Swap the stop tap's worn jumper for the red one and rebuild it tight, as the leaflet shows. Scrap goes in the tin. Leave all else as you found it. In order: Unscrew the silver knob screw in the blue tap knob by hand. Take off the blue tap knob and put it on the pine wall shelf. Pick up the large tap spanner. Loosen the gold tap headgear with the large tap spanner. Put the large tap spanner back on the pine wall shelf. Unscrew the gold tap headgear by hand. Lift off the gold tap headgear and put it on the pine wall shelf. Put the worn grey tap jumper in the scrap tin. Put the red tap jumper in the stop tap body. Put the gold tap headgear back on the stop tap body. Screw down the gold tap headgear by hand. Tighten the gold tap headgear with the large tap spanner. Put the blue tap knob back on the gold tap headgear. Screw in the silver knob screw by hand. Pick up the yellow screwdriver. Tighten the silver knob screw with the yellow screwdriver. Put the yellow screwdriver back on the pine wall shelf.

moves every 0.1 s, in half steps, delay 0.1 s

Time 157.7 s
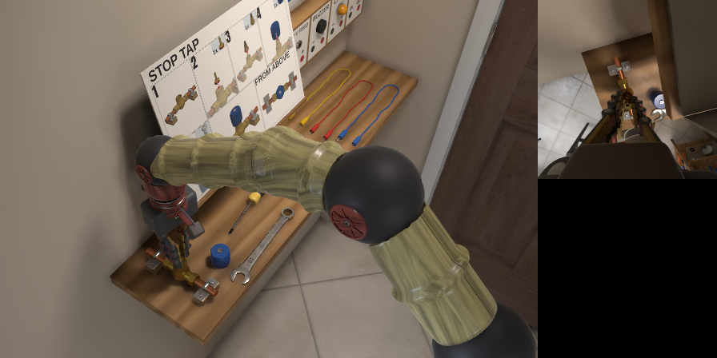C548 R463740414501600504586497552014e534622352

R501498498500606506500
R501498498502606506500
R501498498502606506500
R499498498501606504500
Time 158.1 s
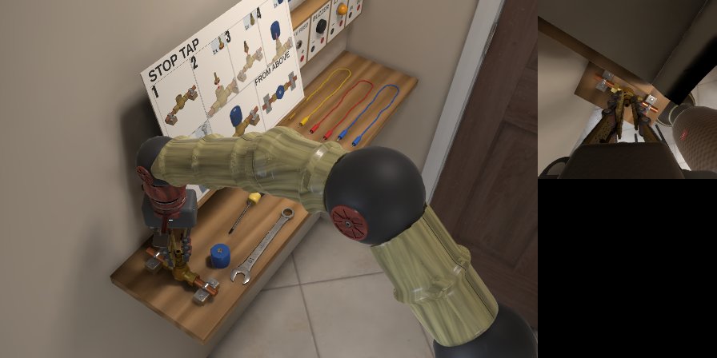C548 R463740414501600505598500478014e534622351

R499498498500606506500
R500498500502606506500
R500498500502606506500
R500498500502606506500
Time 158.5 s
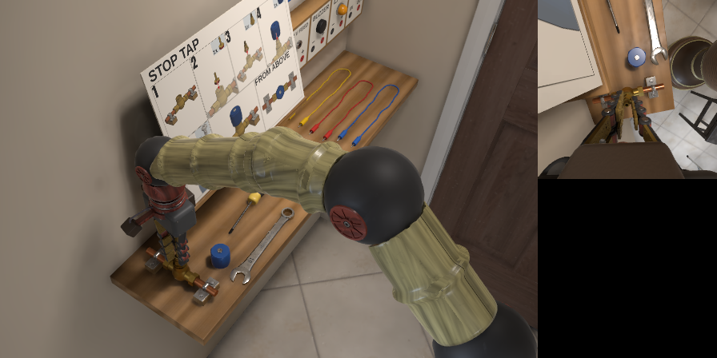C548 R463740414502600504555502416014e534622352

R500498500502608506500
R500498500504608505500
R500498500504606505500
R500498500504598505514
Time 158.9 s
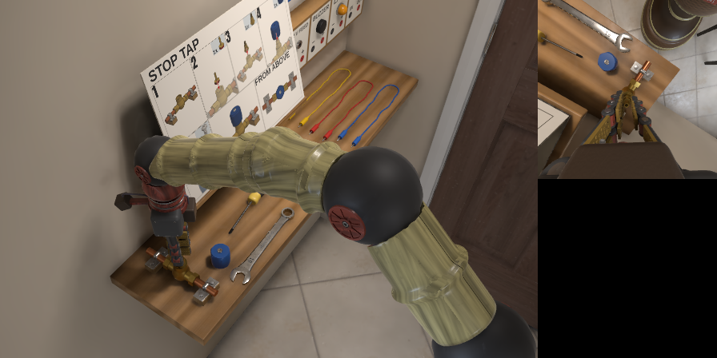C548 R463740414502600504490504401014e534622352

R502498499501564504509
hold
hold
hold
